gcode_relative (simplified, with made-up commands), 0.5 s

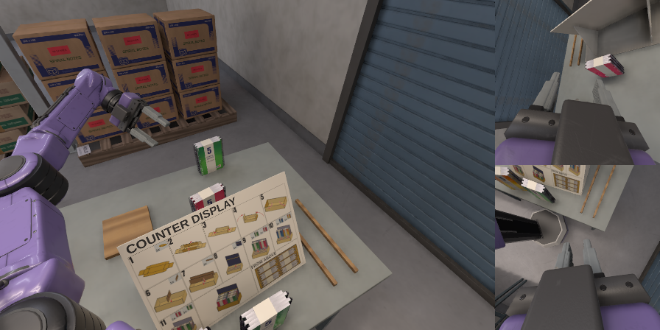R 430 -225 433, 4 42 -91, 100 -10 0, 22. L 503 501 323, 7 -86 -50, -53 39 -75, 60. Base. Head 26 43. Camera 125 36 699, 66 32 -68, 44 -90 0

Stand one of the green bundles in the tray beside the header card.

T1 G91 G1 X0.7 Y0.8 Z-0.2
T2 G91 G1 X-0.7 Y1.4 Z0.0
M100 (base) 0.0 0.0 -9.3
